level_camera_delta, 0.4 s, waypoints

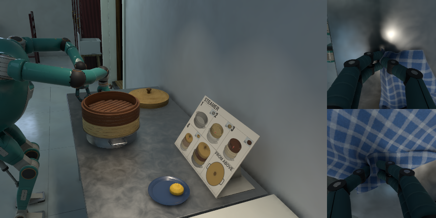R -341 737 1582, 0 100 0, 90 0 -43, 10, tips 0 -29 146, 12 -2 146, -12 -2 146. L -508 747 1695, 0 100 0, 89 0 45, 0, tips 0 7 144, 12 -5 146, -12 -3 146. Base. Camera 764, 2 42 91, 100 -6 0

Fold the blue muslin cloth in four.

R509499495500500500495t500505499i500500500m500500500 L498505502500500501501t500477486i500522488m500519489
